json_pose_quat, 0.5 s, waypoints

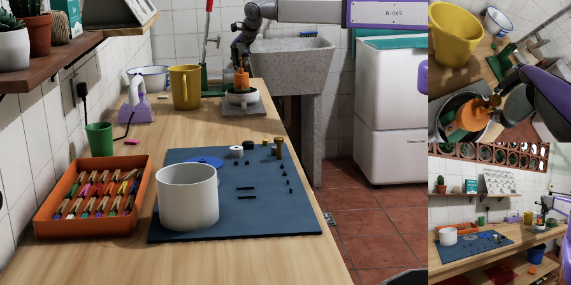R 314 -737 145, 0 7 -100, -4 -100 -7, 30, tips 15 25 122, 24 69 123, 6 70 123, -8 30 76, -18 31 67. Base. Camera 1371 894 513, -47 -82 -32, -86 51 -6
{"arm": {"position": [0.314, -0.737, 0.145], "rotation": [0.036, -0.999, 0.020, 0.000], "gripper": 0.030, "thumb": [0.015, 0.025, 0.122], "index": [0.024, 0.069, 0.123], "middle": [0.006, 0.070, 0.123], "ring": [-0.008, 0.030, 0.076], "little": [-0.018, 0.031, 0.067]}, "base": [0.000, 0.000, 0.000]}

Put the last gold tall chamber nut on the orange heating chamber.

{"arm": {"position": [0.315, -0.735, 0.173], "rotation": [0.036, -0.999, 0.018, 0.001], "gripper": 0.034, "thumb": [0.015, 0.023, 0.122], "index": [0.024, 0.072, 0.123], "middle": [0.006, 0.073, 0.123], "ring": [-0.008, 0.031, 0.078], "little": [-0.018, 0.032, 0.070]}}
